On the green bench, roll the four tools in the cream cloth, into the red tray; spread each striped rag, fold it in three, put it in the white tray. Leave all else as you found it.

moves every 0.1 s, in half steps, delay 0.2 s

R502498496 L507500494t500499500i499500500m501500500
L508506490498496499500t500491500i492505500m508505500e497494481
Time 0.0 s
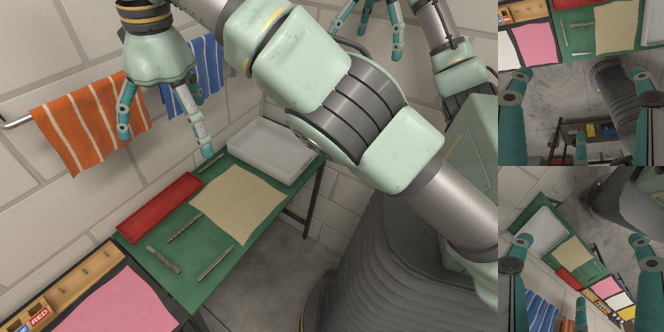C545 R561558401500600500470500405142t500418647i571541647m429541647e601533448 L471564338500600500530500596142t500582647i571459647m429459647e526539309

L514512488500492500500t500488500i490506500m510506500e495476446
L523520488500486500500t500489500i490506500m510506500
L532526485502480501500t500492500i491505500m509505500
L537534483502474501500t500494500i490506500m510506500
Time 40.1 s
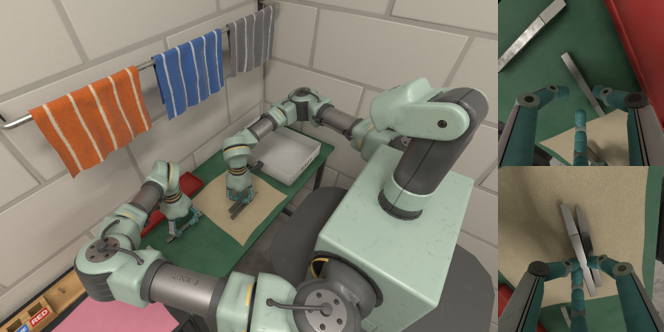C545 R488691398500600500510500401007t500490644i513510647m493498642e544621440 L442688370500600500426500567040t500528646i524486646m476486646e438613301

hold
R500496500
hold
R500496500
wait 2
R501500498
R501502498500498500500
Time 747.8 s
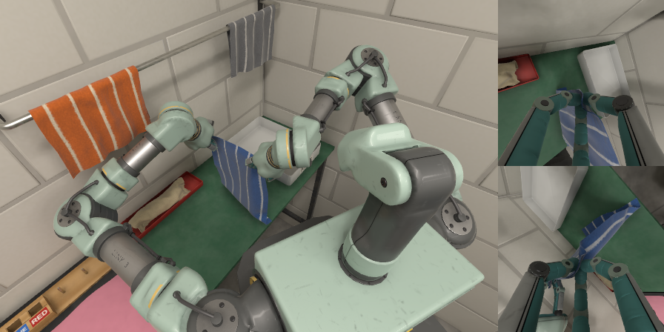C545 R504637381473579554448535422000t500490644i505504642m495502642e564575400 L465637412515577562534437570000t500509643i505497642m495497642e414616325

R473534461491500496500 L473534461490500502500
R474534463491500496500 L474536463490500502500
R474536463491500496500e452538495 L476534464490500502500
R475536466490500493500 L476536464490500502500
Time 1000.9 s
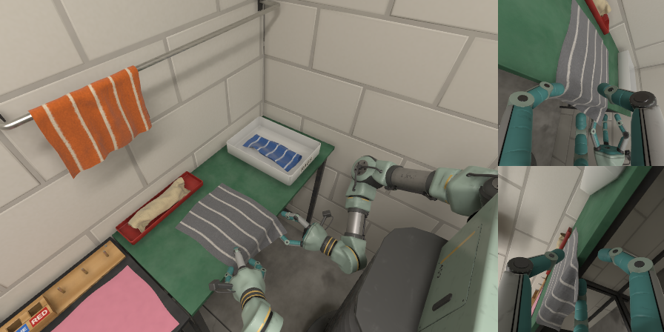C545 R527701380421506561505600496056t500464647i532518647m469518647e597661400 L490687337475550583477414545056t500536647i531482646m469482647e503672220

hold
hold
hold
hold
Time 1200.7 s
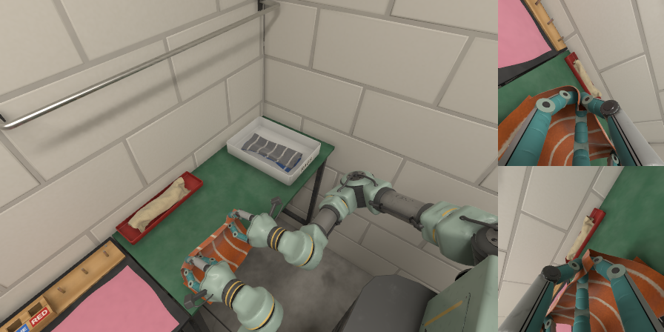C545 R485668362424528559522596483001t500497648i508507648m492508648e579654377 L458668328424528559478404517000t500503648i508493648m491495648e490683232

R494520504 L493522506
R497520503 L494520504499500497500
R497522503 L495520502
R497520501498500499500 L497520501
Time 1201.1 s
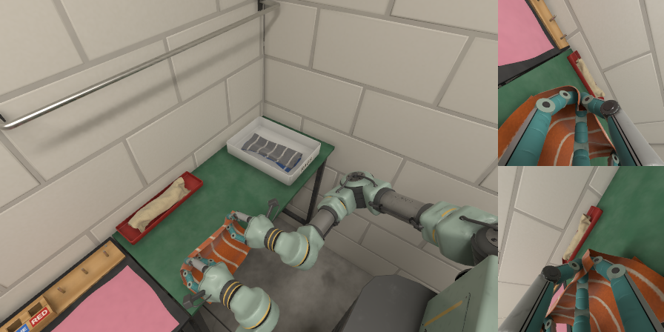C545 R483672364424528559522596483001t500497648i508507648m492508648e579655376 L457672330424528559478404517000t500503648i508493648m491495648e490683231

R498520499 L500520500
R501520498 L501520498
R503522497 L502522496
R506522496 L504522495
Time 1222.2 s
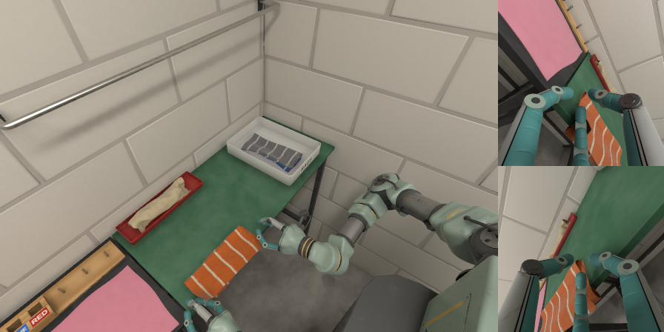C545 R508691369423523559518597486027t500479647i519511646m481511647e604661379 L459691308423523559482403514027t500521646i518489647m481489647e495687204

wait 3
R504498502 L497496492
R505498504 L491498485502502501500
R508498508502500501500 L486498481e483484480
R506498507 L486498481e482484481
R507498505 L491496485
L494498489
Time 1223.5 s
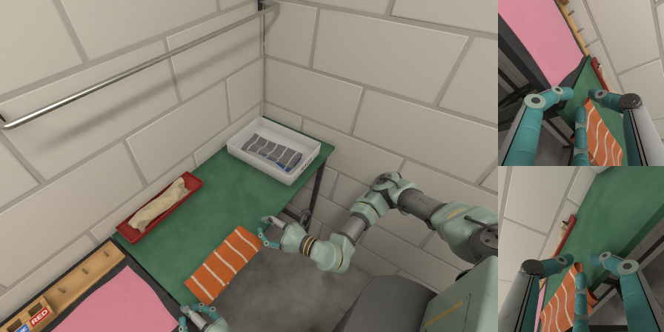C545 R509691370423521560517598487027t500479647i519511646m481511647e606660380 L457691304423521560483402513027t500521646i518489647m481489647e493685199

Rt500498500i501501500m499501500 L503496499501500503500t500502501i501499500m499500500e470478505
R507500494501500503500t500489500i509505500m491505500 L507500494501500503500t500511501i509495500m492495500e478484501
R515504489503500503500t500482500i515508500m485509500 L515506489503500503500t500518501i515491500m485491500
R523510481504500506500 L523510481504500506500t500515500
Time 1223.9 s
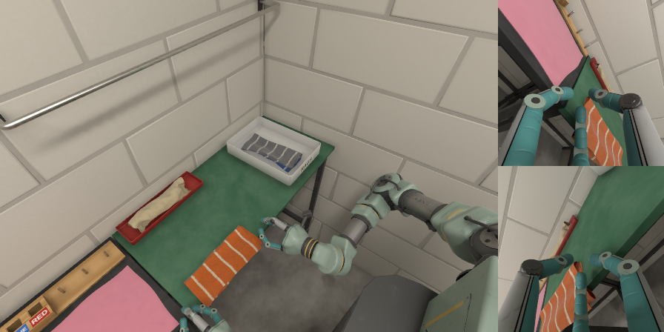C545 R510691370422519560515598489031t500476647i520512646m480512647e606661379 L457691303423519560485402512031t500524647i520488647m480488647e490682199

R528512479506500507500 L528512479506500507500t500509499
R526514479506500507500 L526514479506500507500
R523514481506500507500 L523514481506500507500
R515516485505500509500 L519518486506500507500
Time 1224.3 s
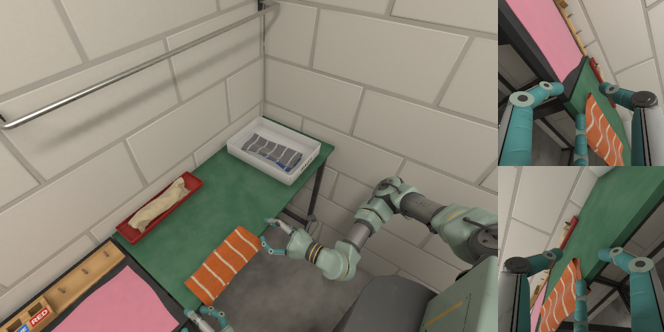C545 R514693367422515560512599491061t500461647i533519646m467520647e609665377 L461693300422515561488401509061t500539647i533481647m467480647e492683196

R509518489505500509500 L516518494507500509500
R505522489505500509500 L517522501507500509500
R502526486506500507500 L519524506507500509500
R499526482508500508500 L522526509505500509500
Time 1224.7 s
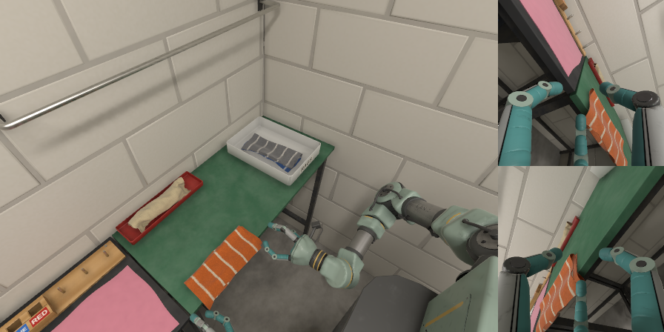C545 R516697364421508561507600495062t500461647i534519646m466520647e610668375 L464697299421508561494400505062t500539646i533480647m466480647e495685195

R495526481508500508500 L522526514506500507500
R493522482507500509500e481522479 L522522516506500507500
R491518481505500509500e478520480 L521518517508500508500
R491512481504500506500 L520514519
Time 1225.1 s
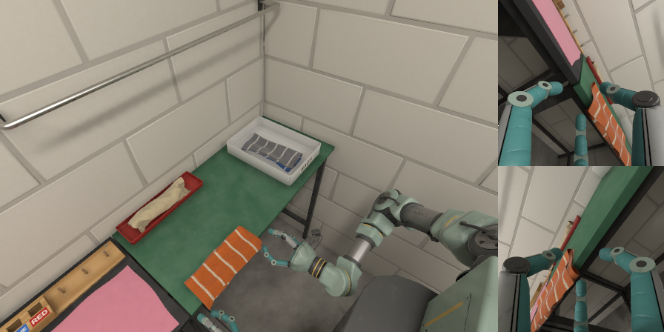C545 R515702361421502561502600499062t500461647i534519646m466520647e608673371 L468702301421503561498400501062t500539646i533480647m466480647e499688197

R489508480503500503500 L519508521503500503500
R487504479 L519504521501500503500
R485504479 L520502524
R483502478 L520502524
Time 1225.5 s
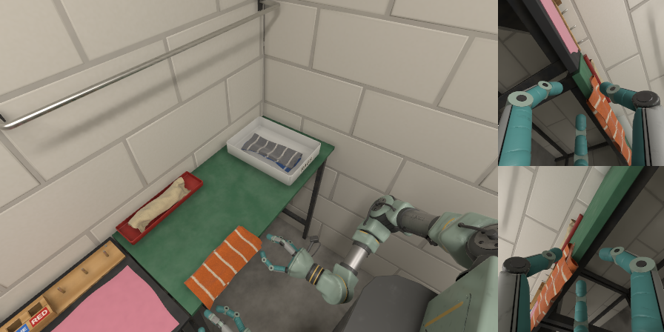C545 R513704358421499561500600501062t500461647i534519646m466520647e605676368 L471703305421499561500400499062t500539646i533480647m466480647e502691201

R482502475502500501500 L521502526
R480500474 L521500528502500501500e503506534
R479502472 L522500529e494502541
R477500473 L522500531e491500542
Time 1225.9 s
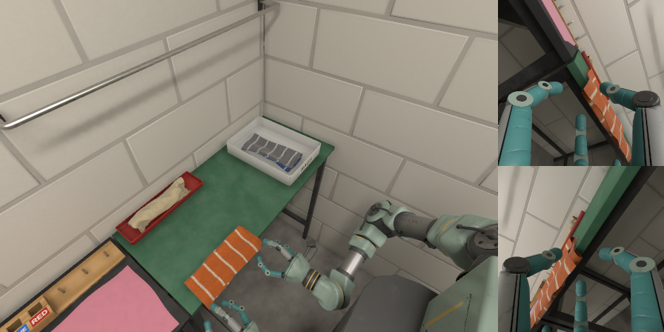C545 R510704355421499561499600501062t500461647i534519646m466520647e602678365 L474704309421499561501400499062t500539646i533480647m466480647e505693206

R475500472499500502500 L522500531e496500542
R481498479 L518498525e497500533
R490498487 L510498513499500502500
hold
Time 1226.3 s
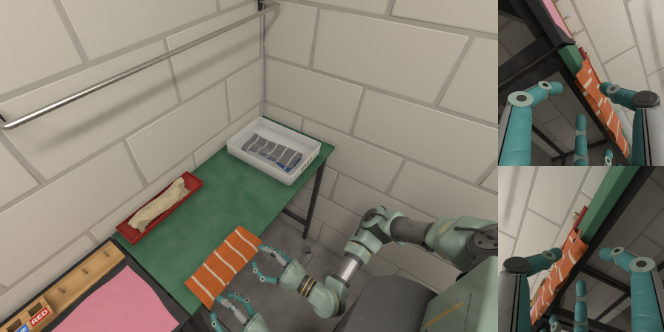C545 R505705350421498561499600501062t500461647i534519646m466520647e597680361 L478705314421498561501400499062t500539646i533480647m466480647e504693213

hold
hold
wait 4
R492496503502500501500 L495498507
R484496506 L489498515502500501500
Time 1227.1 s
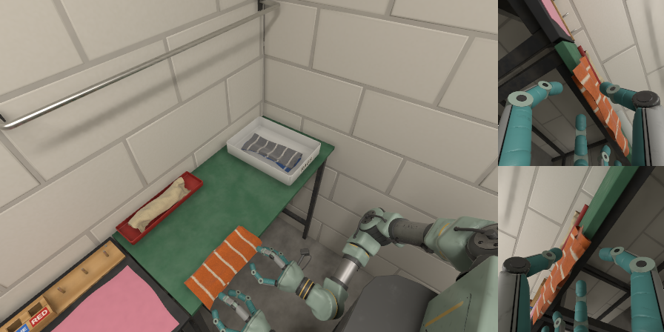C545 R505705350421498561498600501062t500461647i534519646m466520647e597681361 L478705315421498561502400499062t500539646i533480647m466480647e503693213

R477496508 L485496520
R478498506 L483496519
R481498505 L485496515
R486496503502500501500 L488496512
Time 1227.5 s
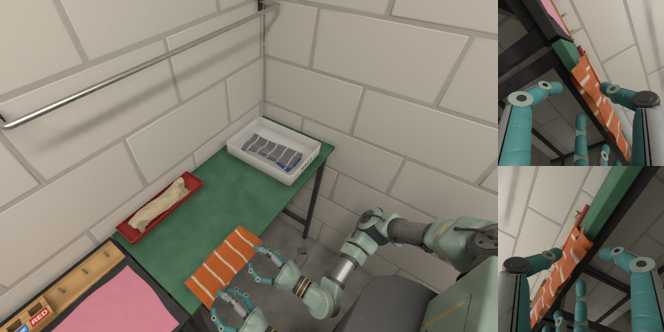C545 R502705351421497561498600502062t500461647i534519646m466520647e595680361 L476705318421497561502400498062t500539646i533480647m466480647e503693216

R490496502 L492496510502500501500
R495494502t500504500i497498500m504497500 Lt500496500i496503499m504503499
R497494501t500505500i496498500m505497500 L497496501m505503499
R500490500t500505500 L501492498t500496500i495503500m505503500
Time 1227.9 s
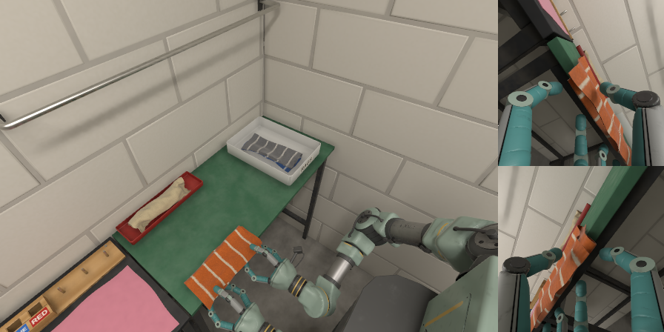C545 R500704352421497561498600503061t500461647i533519646m467520647e593680361 L474704320421497561502400498061t500538646i533481647m467481647e502692218

R503488499t500505500i496498500m505497500 L502486496t500496500i496502500m504502500
R505484498t500505500i496498500m505497500 L502482496t500496500i496502500m504502500
R506480500t500505500m505497500 L500480494t500496500i496502500m504503500
R506478500t500505500i496498500m505497500 L500480494t500496500i496502500m504503500
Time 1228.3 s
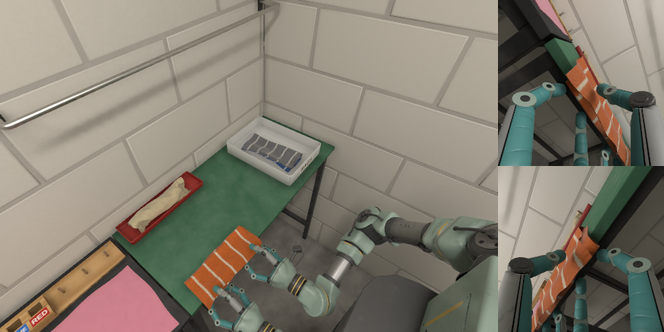C545 R500703352421497561498600503048t500468647i529516646m473516647e593679361 L474703320421497561502400498049t500533646i528484646m472484646e501692217

R506476502t500505500i496498500m505497500 L500478496t500496500i496502500m504502500
R504476502t500505500m505497500e496488514 L500476496498500499500t500496500i496502500m504502500
R504474502498500499500t500505500i496498500m505497499 L498472495t500496500i496503500m504502500
R504472502t500505500i496498500m505497499 L498472495499500497500t500496500i496503500m504502500
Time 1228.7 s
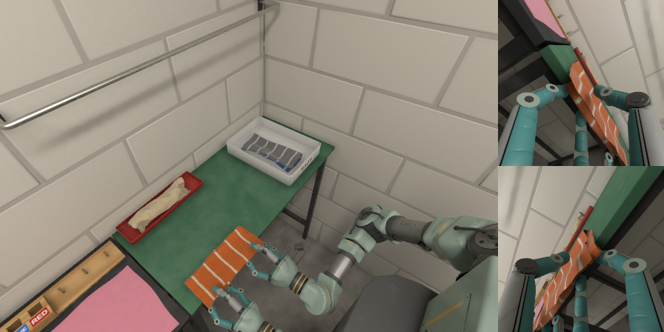C545 R500699352421497561498600502035t500475647i524514646m479512647e594678363 L474699319421497561502400498038t500527646i523486646m477487646e501692217

R503474503497500497500t500505500m505497500 L497474497499500497500t500496500i496503500m504502500
R500478504497500497500t500505500i496498500 L496478498497500497500t500496500i496502500m504502500
R498484506497500497500t500505500i497498500m504498500 L494484500495500496500t500496500i496502500m504503500
R495490507498500495500t500505500i497498500m505497500 L493490501t500496500i496502500m504503500
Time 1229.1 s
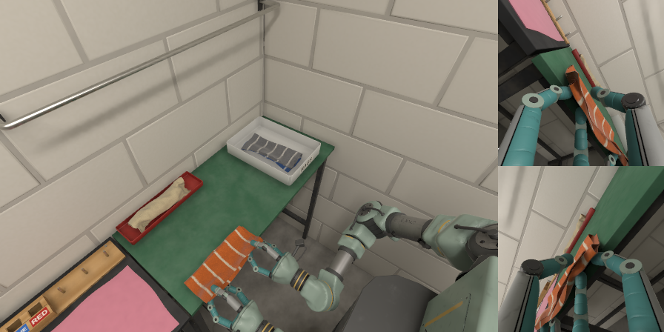C545 R501696353421499561499600501026t500480647i521512646m484510647e594676365 L473696319421499561501400499029t500523646i519489646m481489647e499691216

R495494507498500495500t500505500i496498500 L492494503498500495500t500496500i496502500m504503500
R495496507496500494500t500505500i496498500m504497500 L492496503498500495500t500496500i496502500m504502500
Rt500505500i496498500m505497500 L495496502498500495500t500496500i496502500m504502500
R499496502497500497500t500505500i496498500m505497500 L497498501497500497500t500496500i496503500m505502500
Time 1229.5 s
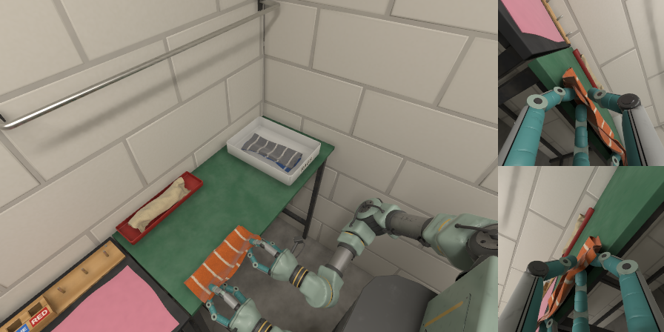C545 R500695354421503561502600499015t500486647i517510646m488507647e594675366 L471695319421502561498400501019t500518646i515491647m485492647e498690216

R500498500t500505500i496498500m505497500 L498500499497500497500t500496500i496503500m505502500
R500498500497500497500t500505500i496497500m505497499 L498498499497500497500t500496500i496503500m505503500
R500500500t500506499i496497500m506496499 L500498500t500496500i495503500m505503500
R500498500497500497500t500507499i496497500m507496499 L500498500499500497500t500496501i495503500m505503500
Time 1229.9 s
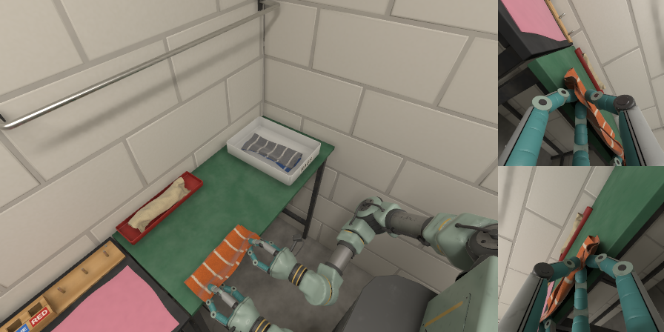C545 R499695355421505561504600497007t500491648i513508647m492505648e594674367 L471695320421505561496400503009t500514646i510494647m490494647e498690216

Rt500503499i495497500m503498499 Lt500495500i495503499m505503499
Ri494496499 L501498498498500499500t500494500i494503499m506504499
Ri493496499 Lt500497499i493504499m507505499
Ri492495498m503497497 Lm507506498
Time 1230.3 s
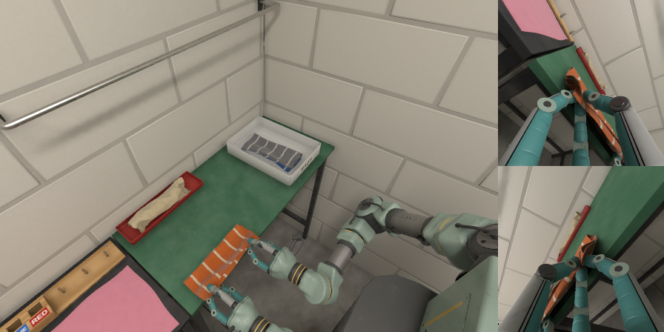C545 R499695355421507561506600496006t500491649i512507648m492506649e594674367 L471695320421507561494400504004t500512648i508495648m493494648e497690216

Rt500510495i489494494m512492493 Lt500494498i496504498m505505497
Rt500516492i482489488m520488488 Lt500487494i489508492m512508491
R501498498t500521488i476486482m526485482 Lt500480491i481512486m520512486
Rm525485482 Lt500478488i477515482m524515481
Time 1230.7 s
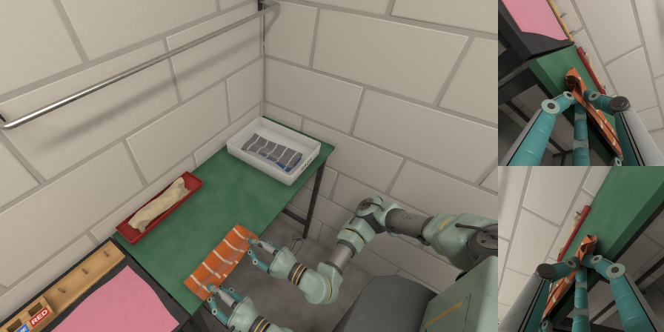C545 R499695355421507561506600496004t500491648i510506649m492505648e594674367 L471695320421507561494400504002t500512649i506495649m494495649e497690216

hold
Ri477486483
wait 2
R500494500498500499500 L500494500499500497500
R500490500497500497500 L500492500498500495500
R497486501494500493500 L499486502495500491500
R497482503491500490500 L499482502493500491500
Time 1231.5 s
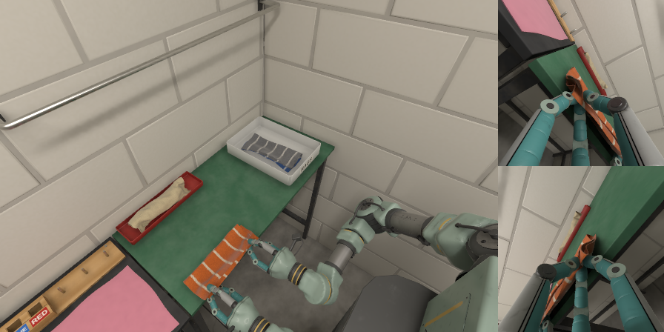C545 R499695355421508561506600495003t500492648i510506648m493505649e593674367 L470695320421508561493400505001t500511648i505495648m495495649e497690216

R494478504490500487500 L497476503490500487500
R494474504488500486500 L494472504488500486500
R494472504489500485500 L493470506489500485500
R494470504489500485500 L494468504489500485500
